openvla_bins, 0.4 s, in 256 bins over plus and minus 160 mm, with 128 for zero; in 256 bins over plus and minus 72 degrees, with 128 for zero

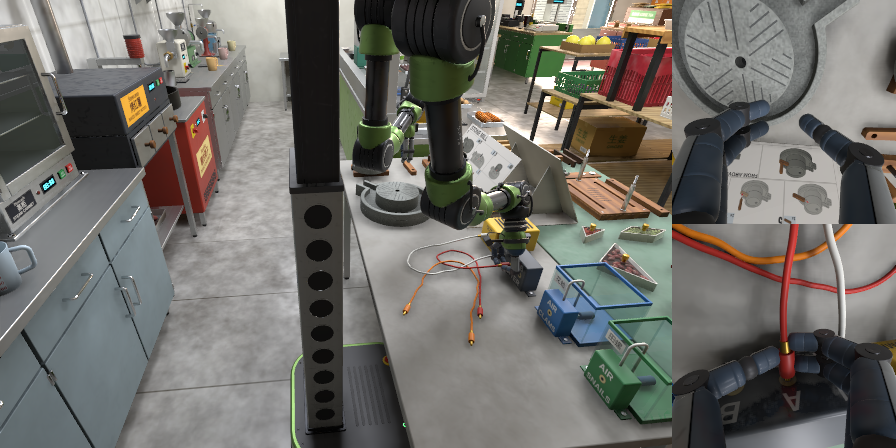R 504 134 1177, -1 76 64, -13 -64 76, 6, tips 0 -11 127, 12 11 130, -12 14 130. L 274 -268 1540, 1 86 52, -10 -51 85, 29, tips 0 24 145, 12 -22 147, -12 -22 147. Base. Camera 764, -1 -85 -52

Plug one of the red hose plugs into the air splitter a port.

135 127 129 128 128 128 0 128 128 128 128 128 128 128 128 128 127 128 128 128 128 128 59 128 128 128 128 128 128 128 128 128 128 128 128
